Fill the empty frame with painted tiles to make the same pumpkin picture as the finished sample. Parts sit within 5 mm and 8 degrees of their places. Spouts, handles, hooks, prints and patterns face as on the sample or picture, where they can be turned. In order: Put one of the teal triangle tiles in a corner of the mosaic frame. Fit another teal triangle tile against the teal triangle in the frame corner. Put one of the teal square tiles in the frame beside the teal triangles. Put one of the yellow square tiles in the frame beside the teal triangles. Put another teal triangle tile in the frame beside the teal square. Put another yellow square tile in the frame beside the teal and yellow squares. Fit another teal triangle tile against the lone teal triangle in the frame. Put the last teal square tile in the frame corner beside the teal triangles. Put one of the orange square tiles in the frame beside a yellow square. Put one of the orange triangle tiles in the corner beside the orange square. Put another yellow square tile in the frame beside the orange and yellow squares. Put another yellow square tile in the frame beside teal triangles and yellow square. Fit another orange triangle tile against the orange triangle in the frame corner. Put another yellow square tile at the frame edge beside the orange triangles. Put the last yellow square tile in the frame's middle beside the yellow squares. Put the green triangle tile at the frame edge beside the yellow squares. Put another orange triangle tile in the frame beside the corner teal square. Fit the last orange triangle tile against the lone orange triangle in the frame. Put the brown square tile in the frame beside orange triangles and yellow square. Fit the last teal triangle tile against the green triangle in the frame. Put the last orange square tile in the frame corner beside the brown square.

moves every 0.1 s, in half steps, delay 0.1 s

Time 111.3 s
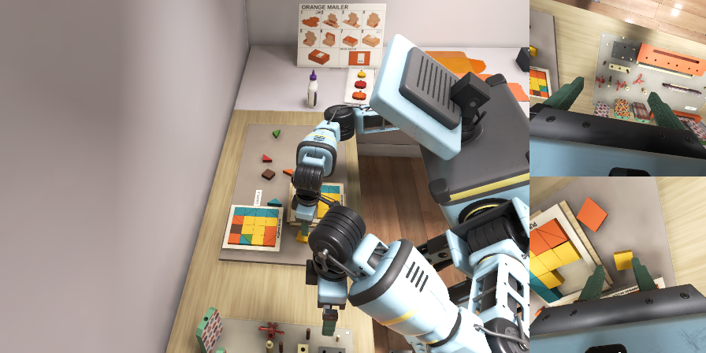C544 R523742440501600500468501405047e555696511 L524680346500600500488500401110e584660311

hold
R498502498
hold
hold
R497512504
R497524508
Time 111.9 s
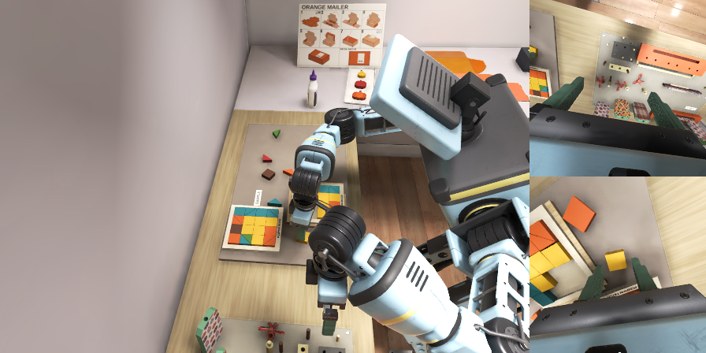C544 R522743438500600500466500406047e555696507 L524680346500600500488500401110e584660311

R497530508500502500500
R498528502
R500520500
hold
R500502500
